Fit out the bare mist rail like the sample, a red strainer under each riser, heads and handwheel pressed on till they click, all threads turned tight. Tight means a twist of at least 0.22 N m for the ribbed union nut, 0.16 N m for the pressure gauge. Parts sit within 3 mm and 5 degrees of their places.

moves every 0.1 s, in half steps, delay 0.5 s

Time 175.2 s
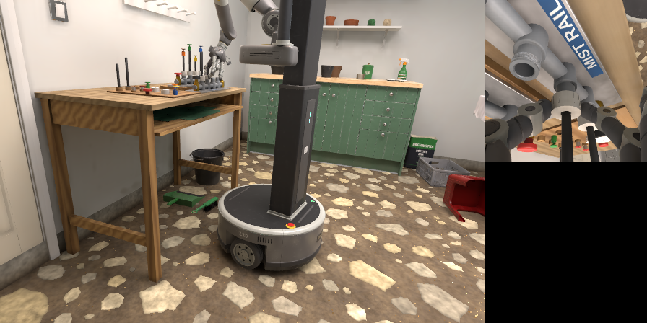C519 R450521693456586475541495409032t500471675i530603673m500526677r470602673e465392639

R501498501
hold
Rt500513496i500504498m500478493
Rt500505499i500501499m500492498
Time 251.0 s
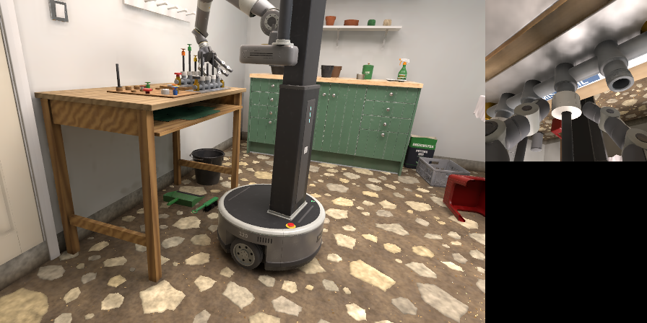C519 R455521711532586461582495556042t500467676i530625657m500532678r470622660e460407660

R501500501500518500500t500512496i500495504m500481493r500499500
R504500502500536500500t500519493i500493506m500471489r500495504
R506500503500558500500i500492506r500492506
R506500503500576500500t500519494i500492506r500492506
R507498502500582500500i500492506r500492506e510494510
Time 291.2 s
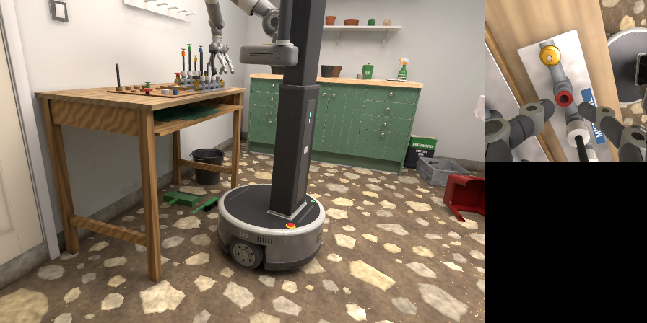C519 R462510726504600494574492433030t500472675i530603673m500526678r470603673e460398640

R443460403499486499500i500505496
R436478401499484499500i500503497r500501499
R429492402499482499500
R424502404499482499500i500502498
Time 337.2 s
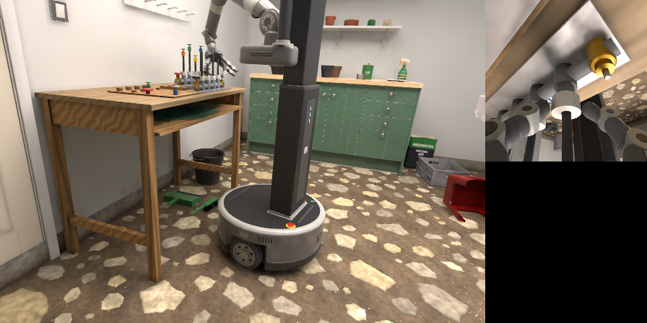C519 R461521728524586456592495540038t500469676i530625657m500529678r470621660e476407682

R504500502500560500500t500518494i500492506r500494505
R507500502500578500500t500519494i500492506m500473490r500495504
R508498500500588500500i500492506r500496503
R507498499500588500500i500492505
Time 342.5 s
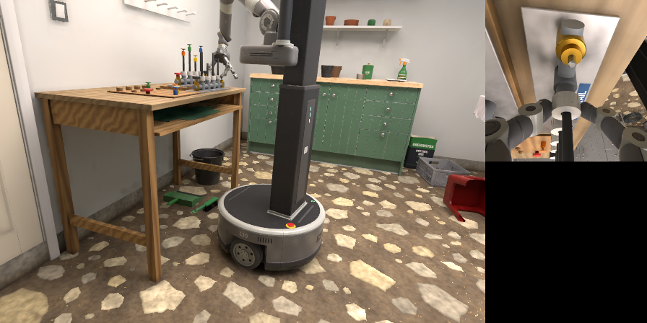C519 R462522728481586453589495454031t500472675i530608670m500526677r470610669e482400682

R502498496500566500500r500496502
R503498497500546500500t500515495m500476491
R501498499500524500500i500498500
Rm500477492r500498501
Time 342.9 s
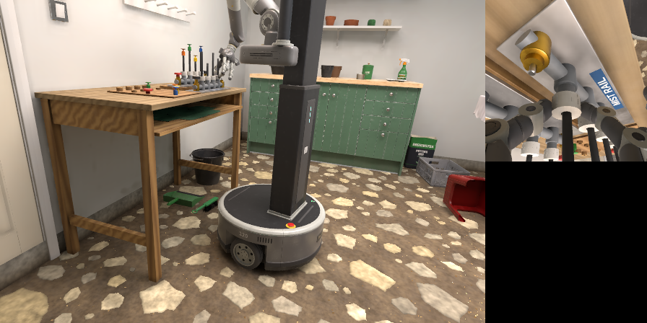C519 R463522727456586476540495408031t500472675i530601674m500526677r470604672e483391673

Rt500514496i500498501r500498501
Ri500498501m500478492
Rt500511497i500499501m500483495r500499500
Rt500504499i500500499m500494499r500501500
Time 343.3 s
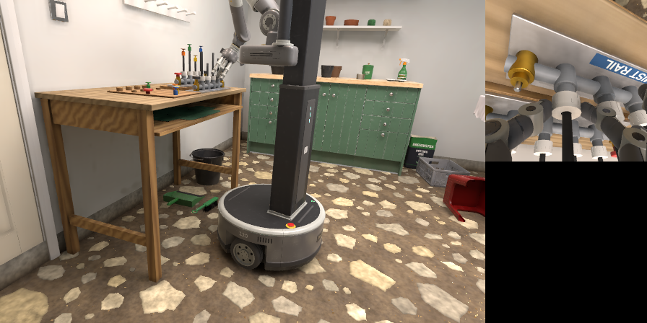C519 R463522727450586498496495400031t500472675i530598675m500526677r470599675e481388665

R501500501500498500500t500499500i500501499m500501500
R500500503500482500500t500498500m500502500
R500500503500460500500t500497500m500502500
R498500504500436500500t500497500m500502500
R495500507500418500500m500501499
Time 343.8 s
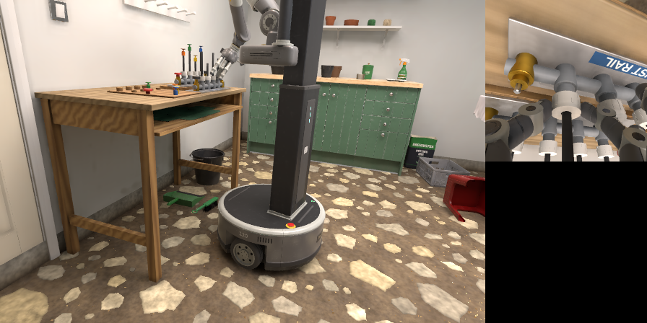C519 R463522727450586498495495400031t500472675i530595676m500526678r470597676e481387665

R495500507500412500500i500502499r500501499
R495500507500412500500t500499500i500513493m500501500r500511493
R496500504499412499500t500499500i500516491r500517489
R494502503499414499500t500499500i500516490r500519487
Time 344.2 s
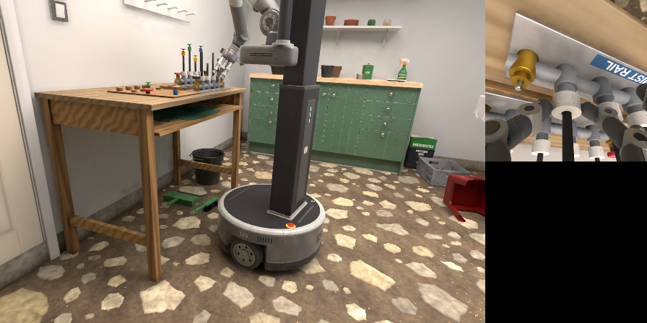C519 R463522727451587488517495402037t500469676i530596675m500529678r470599675e483390671

R491502503500414500500t500499500i500513491m500501500r500514490
R492500500500412500500i500510493r500510492
R493500498499412499500t500499500i500507495
R493500498499418499500i500506496r500503497
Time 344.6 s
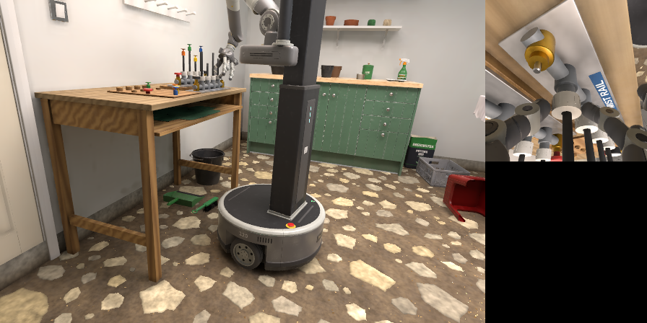C519 R463521728470587460575496434040t500467676i530603672m500531678r470604672e483398681

R493500498500434500500i500505496
R497500497500454500500r500502498
R500500497500476500500r500504496
Ri500503497r500504496
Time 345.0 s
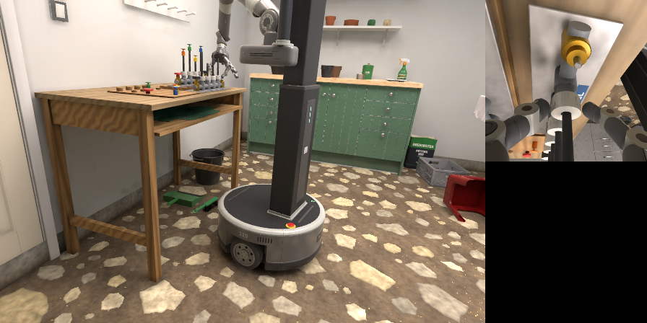C519 R462521728502587450600495496042t500467676i530619661m500531678r470623659e479405684

hold
Rr500504496
Rt500504500i500503497m500496500r500503497
Rt500505500
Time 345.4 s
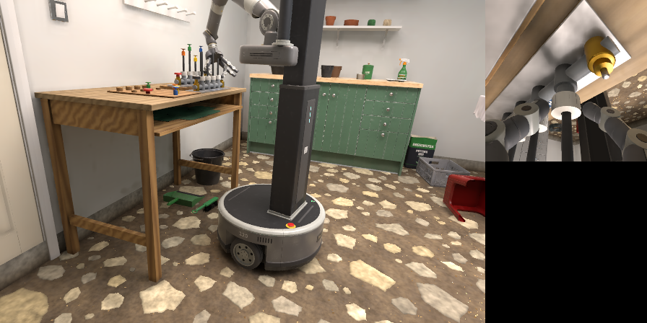C519 R461522728524587456592495540042t500466676i530622659m500532678r470622660e476407682

Rm500495500
R500500500500502500500t500502500i500503497r500503497
R501500501500504500500t500507498i500501499m500488497r500501499
R501500501500520500500t500514495i500498502m500478492r500498502
R503500500500540500500t500519493i500494504m500473489r500494504
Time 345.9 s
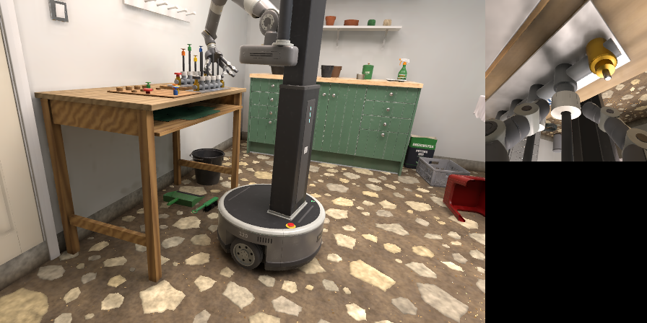C519 R461522728524587456591495540037t500469676i530621660m500529678r470621660e476407682

R504498502500562500500t500517494i500493506m500475490r500493506
R507498502500578500500t500517494i500492506m500474490r500493505
R508498500500586500500t500517495i500492505r500492505
R508498500501588501500i500493505r500492505
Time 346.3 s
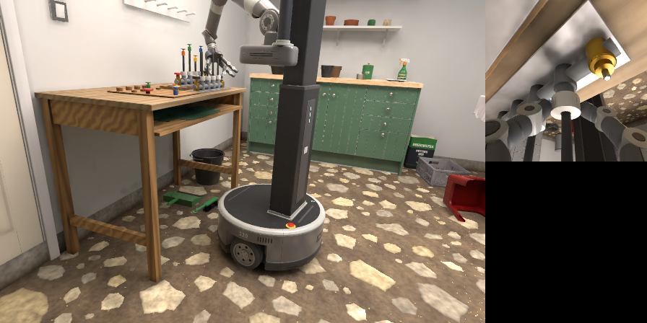C519 R462522728521587454594495534032t500471675i530619662m500526678r470619662e476407683

R507498499501590501500i500495503r500492505
R507498496500588500500t500516495i500495503m500475491r500492505
R507498496500588500500t500515495i500498501m500476491
R504498496500588500500i500497501m500477492
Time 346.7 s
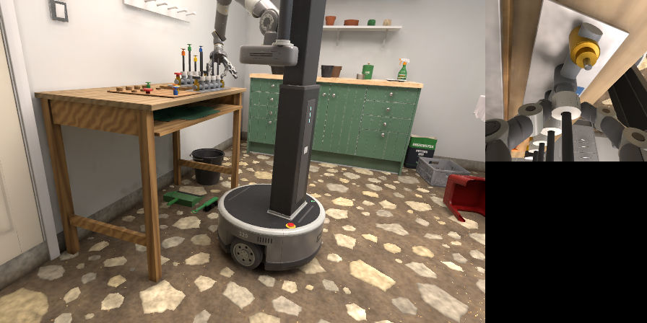C519 R462522728494586450598495479031t500472675i530610668m500526677r470611668e481403684

R503498494500586500500t500514496i500497501m500478493
R503498494500582500500i500496502m500479493
R502498496501566499500t500513496i500495502
R502500496501546499500t500512496i500495502m500480493
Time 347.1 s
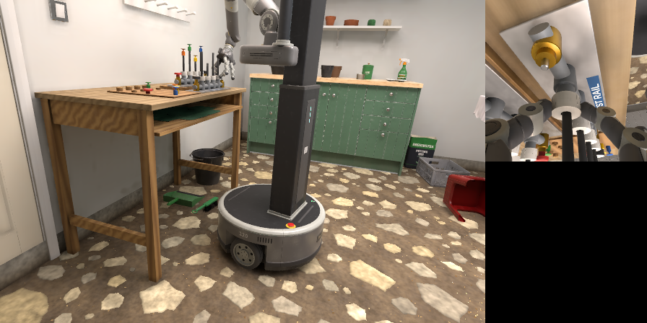C519 R463522727463586466562495421031t500472675i530604672m500526677r470601674e484395678

R501500499500524500500t500511497i500496502m500481494
Ri500497501m500482494
R500498500500500500500t500510497m500483494
hold
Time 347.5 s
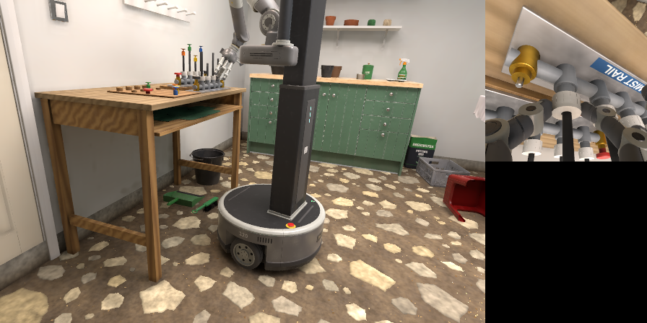C519 R463522727451587493506495400031t500472675i530600674m500526678r470600675e482388668

Rt500507498m500488496
Rt500503499m500496499
R500500500500498500500t500499500i500501500m500501500
R500500503500482500500t500498500m500502500
R500500503500460500500t500497500m500503500
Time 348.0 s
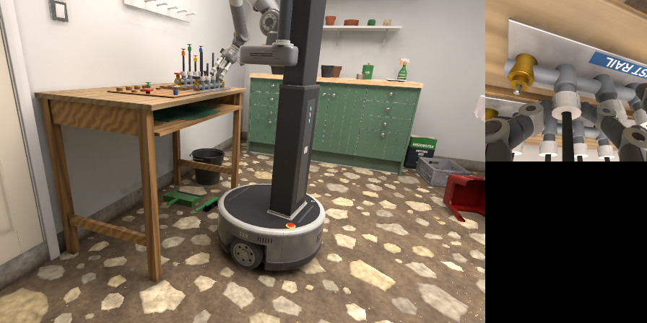C519 R463522727450587498495495400031t500472676i530594676m500526678r470600675e482387665

R500500506500436500500t500497500m500503500
R498500507500420500500t500497500
R495500507500412500500i500502499r500502499
R494500505500412500500i500515492r500513492
R494500505500412500500t500499500i500517491r500514491
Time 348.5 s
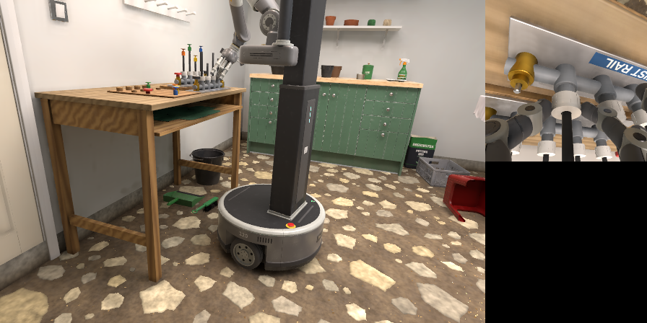C519 R463522727450587493505495400036t500470676i530596676m500529678r470600675e483388669

R493500504499412499500i500516490r500513491
R493500501499412499500i500514490r500512491
R493502501500412500500i500511491r500511491
R494502500500414500500i500509493r500508493
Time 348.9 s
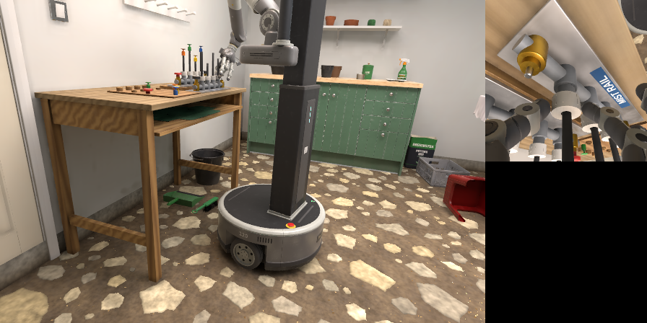C519 R463522728464587466562496422041t500467676i530597675m500531678r470601674e484396679

R493500498499418499500i500504496r500505496
R494500497499434499500i500505496
R496500498500454500500
R499500499500476500500
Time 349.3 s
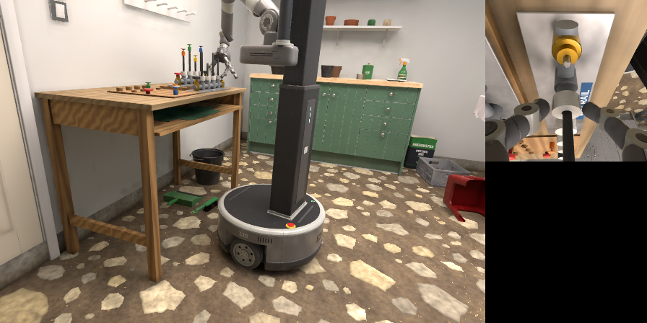C519 R462522728494587451598495479042t500466676i530618663m500531678r470618663e481403684

hold
hold
hold
Rt500505500m500495500
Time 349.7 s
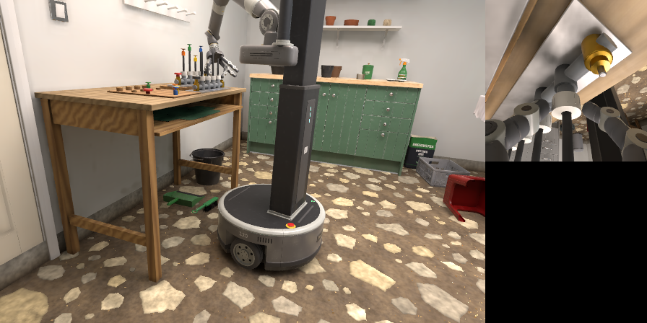C519 R461522728521586454594495534042t500466676i530623659m500531678r470625657e477407683

hold
R500500500500502500500t500505500m500495500
R500500500500506500500i500499501m500496499
R503500500500520500500t500509497i500496503m500486495r500497502
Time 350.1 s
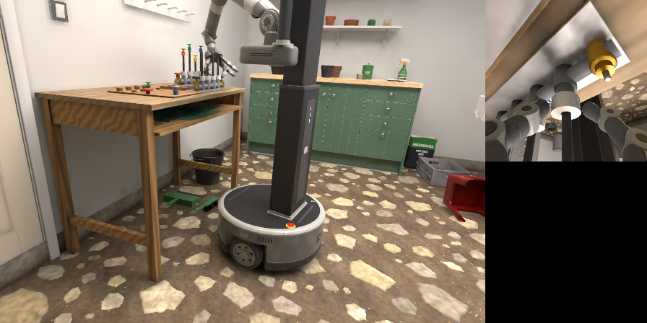C519 R461522728524586456591495540042t500466676i530625657m500531678r470625657e476407683

R504500502500538500500t500515495i500493506m500476491r500493506
R507500502500560500500t500516494i500493506m500474490r500493506
R507498502500580500500t500516495i500492506r500492506
R508498500501588501500i500492506m500475491r500492506
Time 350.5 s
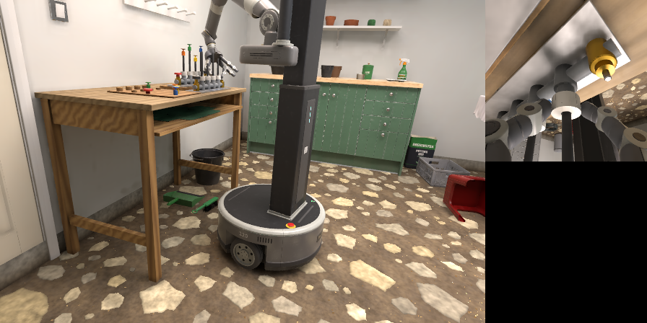C519 R461522728523586455592495538034t500470676i530625657m500528678r470625657e476407683

R507498499501588501500i500492506m500476491r500492506
R509498497500588500500t500515495i500492505m500476492r500492505
R507498496500588500500i500492505m500477492r500492505
R506498495500588500500t500514495i500493504r500492505
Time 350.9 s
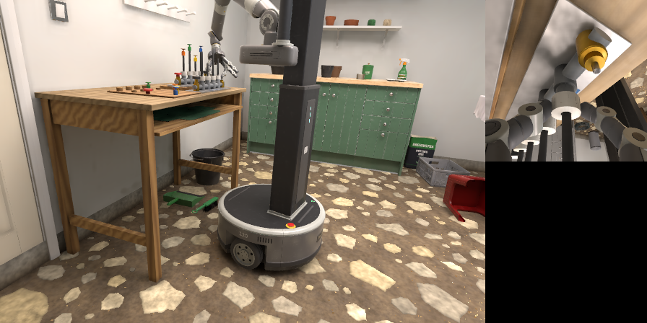C519 R462522728503586450600494495031t500472675i530617663m500526677r470617663e480405685

R506498495500588500500t500514496i500493504m500478493r500492504
R503498494501586501500
R502498493503582500500t500513496i500495503m500479493r500496502
R502498493500566500500t500512496i500496502m500480493r500495502
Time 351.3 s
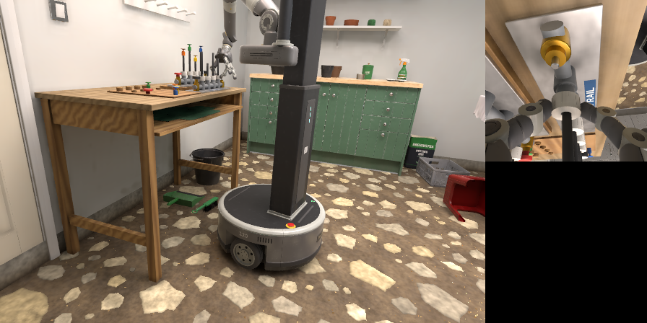C519 R463522728470586460574495433031t500472675i530607670m500526678r470607670e484397681

R500498497500546500500m500481494
R500498500500524500500t500511496i500499500m500483494
R500498500t500510497i500499500
Ri500498500m500484495
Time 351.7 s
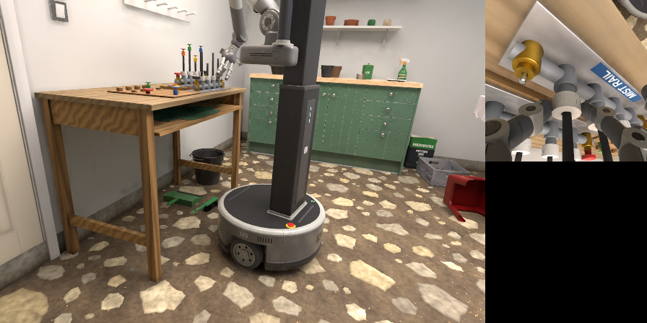C519 R463522727451586488517495402031t500472675i530600674m500526678r470599674e484389670

Ri500497501
Rt500508498i500499500m500488496
Rt500503499i500501500m500496499
R500498500500498500500t500499500m500501500
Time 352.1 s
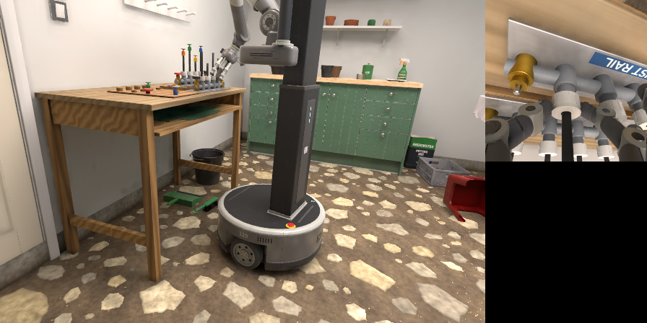C519 R463522727450586498495495400031t500471675i530597675m500526678r470595676e483387666

R500498503500482500500t500498500m500502500
R498500504500460500500t500497500m500503500
R500502506500436500500t500496500
R497502506500420500500t500497500m500502500
R495500507500414500500i500511494r500511494
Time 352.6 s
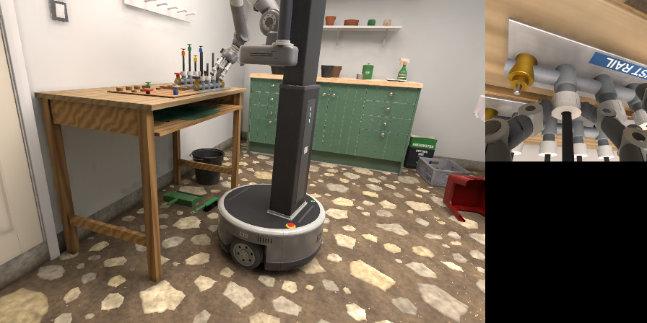C519 R463522727450586498496495400034t500471676i530596676m500528678r470595676e483387666

R494500505500412500500i500517490m500501500r500517491
R496500504500412500500i500518489r500517490
R494500503499412499500i500516489m500501500r500515490
R493500501499412499500i500512491r500513490
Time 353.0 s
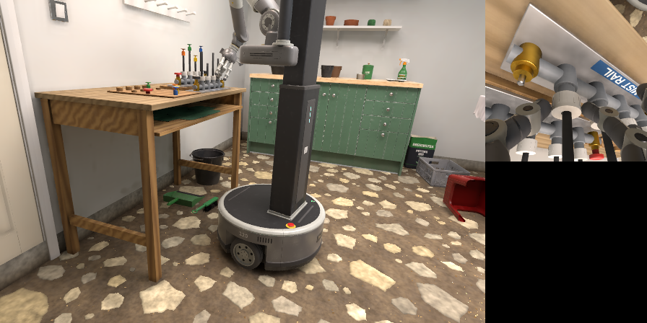C519 R463522727456586477540495408040t500467676i530596676m500530678r470595676e484391675

R493502501500414500500i500508493r500510492
R493502501500414500500i500505496r500507494
R493500498500416500500r500504497
R494500497500432500500
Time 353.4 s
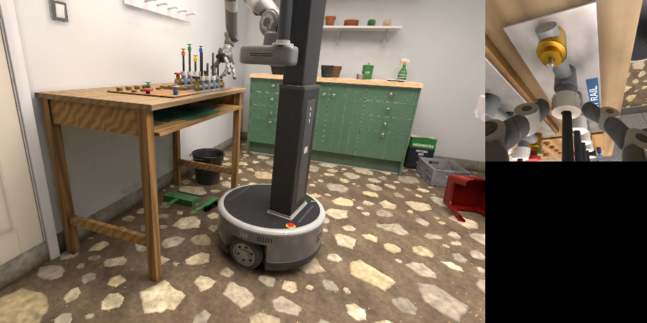C519 R462522728481587454589495454042t500467676i530616664m500531678r470613666e483400683

R496500498500454500500
R499500499499478499500
R500500500501494499500
hold
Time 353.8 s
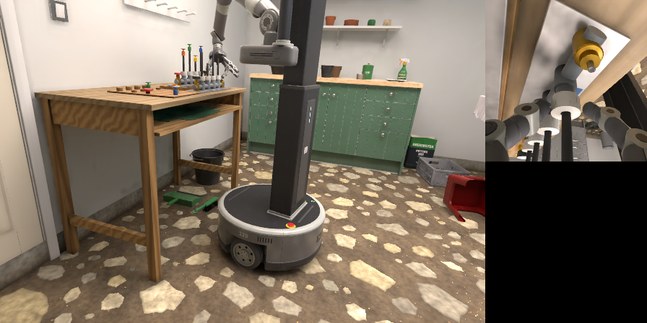C519 R462522728513587452598496519042t500466676i530625657m500532678r470624657e479406684

hold
Rt500504500m500495500
Rt500505500
R500500500500502500500m500494500
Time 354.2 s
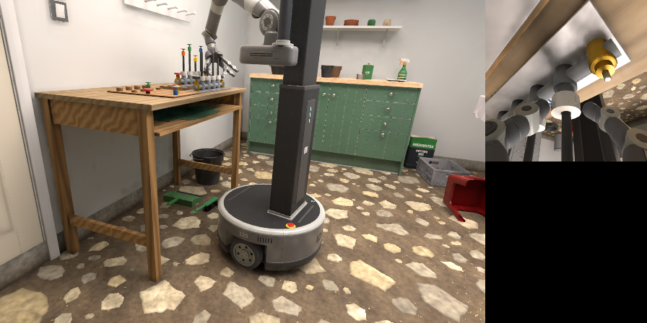C519 R461522728524586456591495540042t500466676i530625657m500532678r470625657e476407683

R501500499500506500500t500502500m500496499
R503500500500520500500t500508497i500497502m500486495r500495504
R504500502500538500500t500515495i500494505m500476491r500493506
R506500500499560501500t500517494i500493506m500474490r500493506
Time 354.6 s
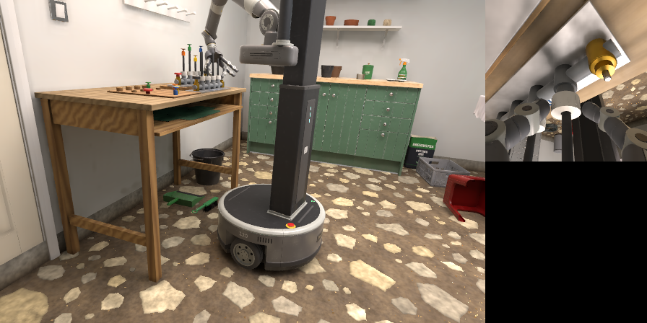C519 R461522728524587456592495540037t500469676i530625657m500529678r470625657e476406683

R507498502499580501500t500517494i500492506m500473489r500492506
R508498500500588500500i500492506r500492506
R509498497500588500500i500492506m500474490r500492506
R509498497500586500500i500492505r500492505
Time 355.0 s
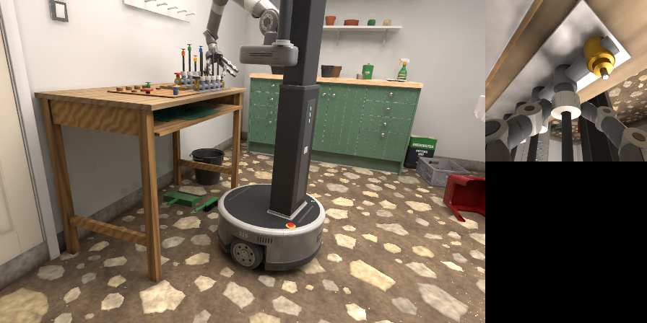C519 R462522728517587453597495525032t500471675i530621660m500526678r470621660e478406684

R507498496500586500500i500492505r500492505
R506498495500588500500i500493504r500492505
R506498495500588500500i500492504r500492504
R505498493501586499500
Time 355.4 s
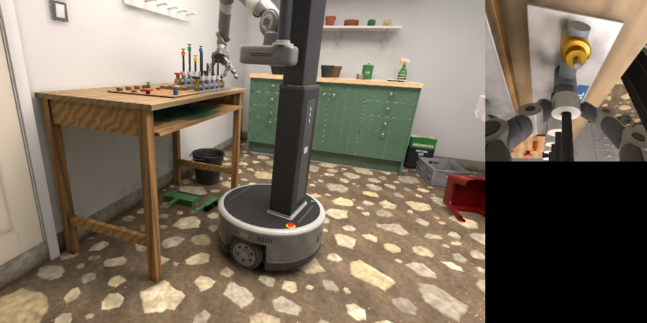C519 R462522728485586452592495462031t500471675i530612667m500526677r470612667e483401684

R503498492501582499500i500494503r500496502
R503498494500566500500i500494503r500495502
R502498496500546500500
R503498497501522499500
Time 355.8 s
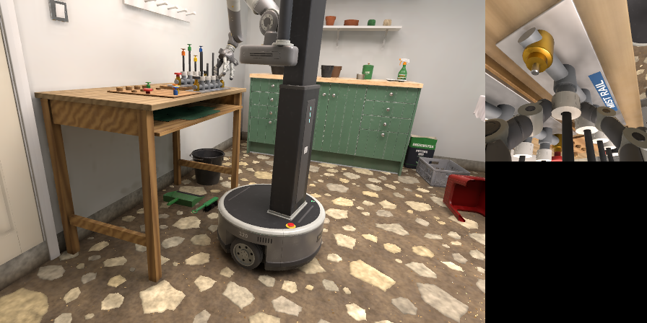C519 R463522727458586472547495412031t500471675i530603672m500526677r470602673e485393677

R501498499
R501498499500498500500
hold
Rt500513496m500480493
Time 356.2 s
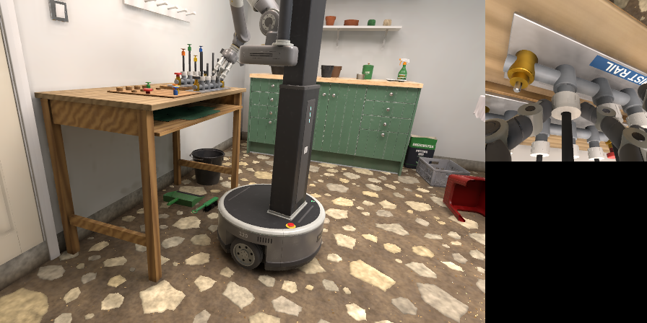C519 R463522727450586496498495400031t500471675i530596676m500526677r470596676e483387667

R500498500500498500500t500504499m500493498
R500498500500496500500t500499500m500501500
R501498501500480500500t500498500m500502500
R500498503500460500500t500497500m500503500
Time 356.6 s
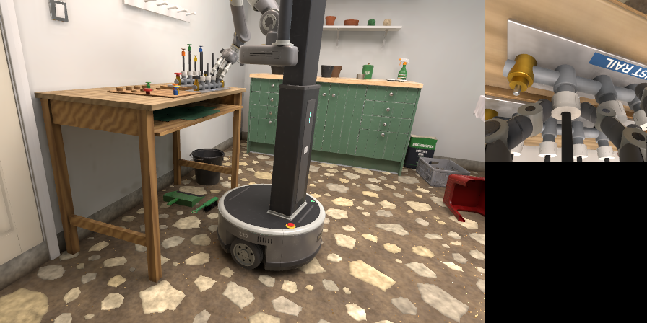C519 R463522727450587498495495400031t500471675i530595677m500526677r470595676e483386666

R497500506500438500500
R495500507500420500500
R495500507500414500500i500507497m500502500r500507497
R494502505499414501500i500514493r500514493
R493500504499414501500t500499500i500517490r500517491
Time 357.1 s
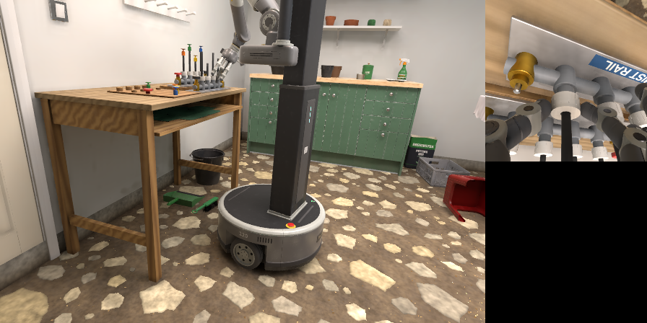C519 R464522727451587491510495401036t500469675i530595677m500528678r470595676e484388669

R493500504500414500500i500519487m500501500r500516490
R493500504500414500500r500514490
R493502501500414500500i500511491r500511491
R493502498499414499500i500507494r500508493
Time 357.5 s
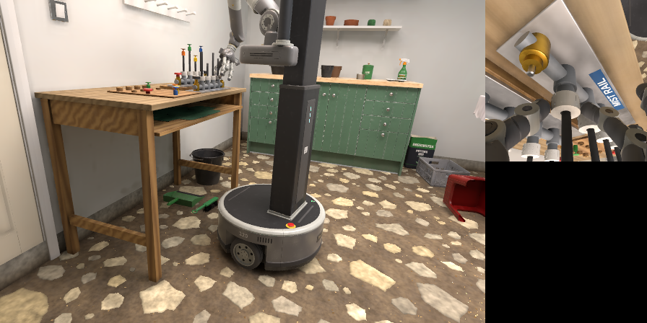C519 R463522727466587463567495426040t500467675i530601674m500531678r470601673e485395680

R493500498499418499500
R493500498500436500500r500503497
R497500500501456499500
R500500497501478499500i500501499
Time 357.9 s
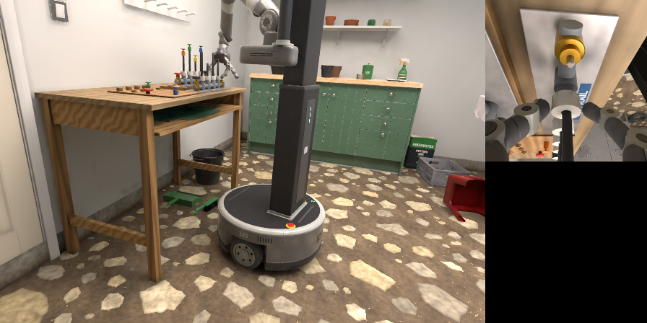C519 R462522728496587450599496484042t500467675i530620661m500531678r470619662e482403685

R499500499500494500500
hold
hold
Rt500503500m500496500
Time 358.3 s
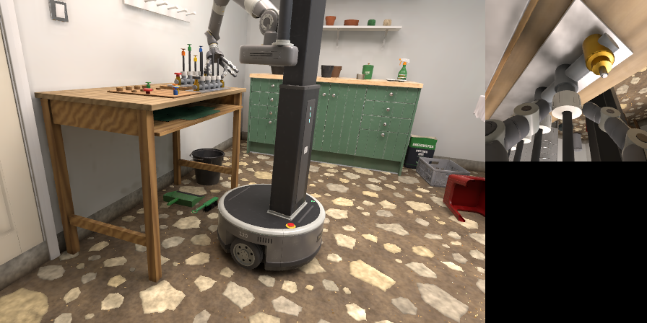C519 R461522728521586454594495534042t500467675i530624658m500531678r470624657e477407684

Rt500504500m500495500
hold
Rt500504500m500501500
Rt500504499i500499501m500492498r500500501
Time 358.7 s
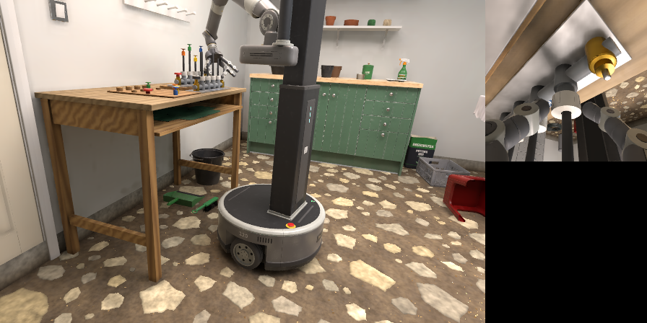C519 R461522728522586455593495536042t500467675i530625657m500531678r470624657e477407683

Rt500517495i500495505m500472490r500496503
Rt500528489i500493506m500456479r500493506
Rt500531486i500493506m500453474r500493506
R500498500500502500500t500530487i500492506m500455477r500492506
R501498501500518500500t500528489i500492506m500458480r500492506
R504498502500538500500t500526490i500492506m500459481r500492506
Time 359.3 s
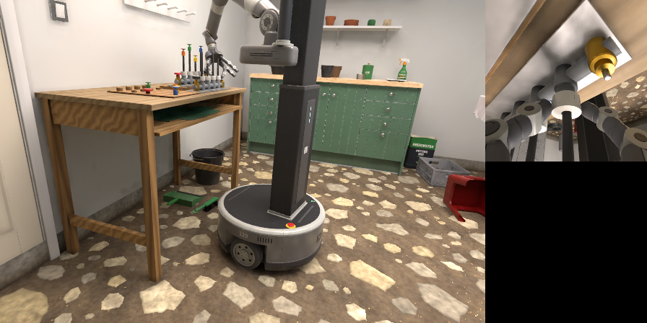C519 R461522728522586455593495536034t500470675i530624657m500528678r470625657e477407683

R506498503500560500500t500525490i500492505m500461482r500492505
R507498502500576500500t500525491i500492505r500492505
R507498502501584501500t500524491i500493504m500462483r500492505
R508498500501586501500i500493504m500463483r500492505
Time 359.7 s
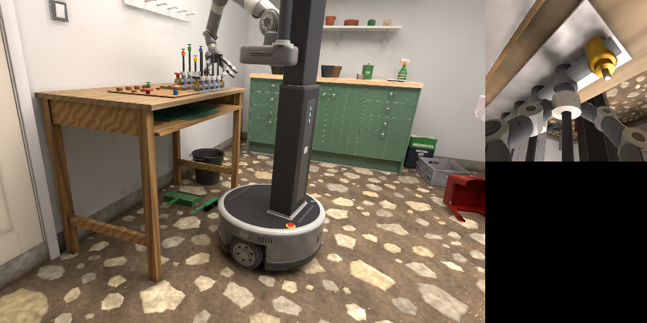C519 R461522728521586454594495534031t500472675i530615665m500526677r470615664e478406684

R507498499500584500500r500492504
R506498497500582500500t500523491i500495502m500464484r500495502
R506498497500580500500
R506498497500574500500i500497501r500497501
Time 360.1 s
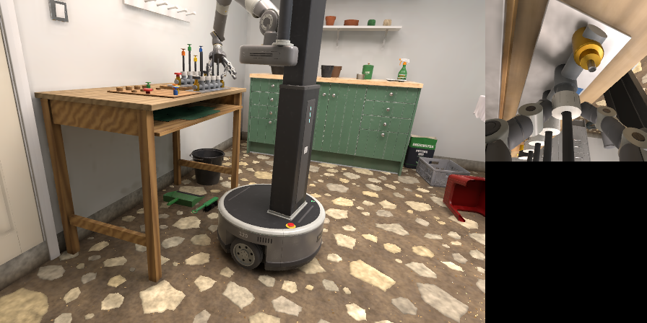C519 R462522728497586450599495486031t500472675i530606671m500526677r470606671e482403685

R503498497500562500500i500496501
R503498497501552499500
R503498497501550499500
R503498497500548500500
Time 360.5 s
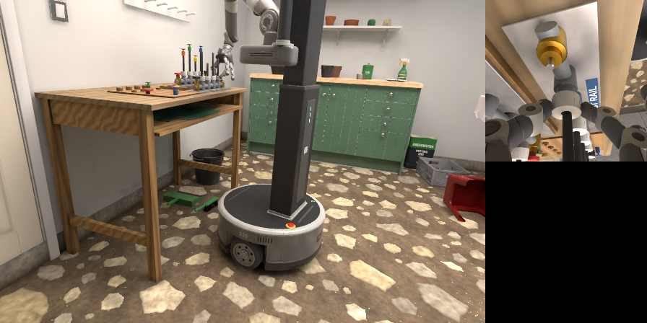C519 R463522728467586462570495429031t500472675i530599675m500526677r470597675e485395680

R503498497500542500500
R501498499500536500500m500465485
R500498500500522500500
Rt500522492
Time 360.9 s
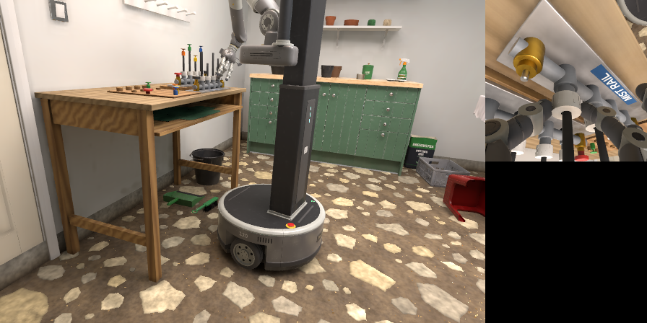C519 R463522727454587481531495405031t500472675i530594676m500526677r470595676e485390673

Rm500466486
hold
Rt500516494m500474490
Rt500506499m500491498
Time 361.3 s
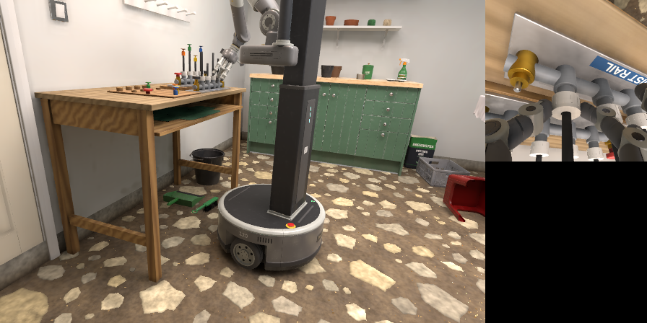C519 R463522727450586495502495400030t500472675i530594676m500525677r470595676e484387668

R499498501500500500500t500499500m500501500
Rt500498500m500502500
R499498501t500497500m500502500
R507488499t500496500m500503500
R519476494500498500500t500492500i500513493m500508500r500514493
R539460475t500492500i500517491m500508500r500520489
